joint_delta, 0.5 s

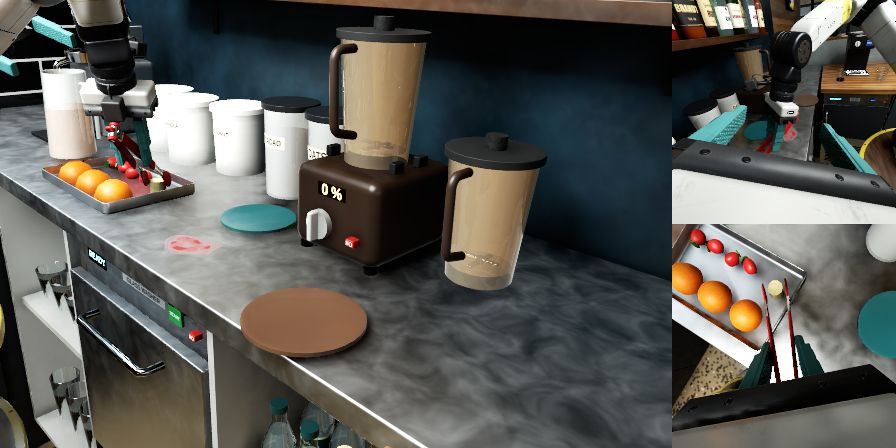R joints 30 37 72 111 127 -52 21, 567 51 1045, 24 23 -94, 69 -72 0, 33. L joints 36 5 1 118 62 91 30, 476 172 1219, 29 -92 -24, -92 -21 -32, 110. Camera 75 -927 1343, 67 64 -37, 70 -71 4

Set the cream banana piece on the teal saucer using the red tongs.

R496503493503493508505499
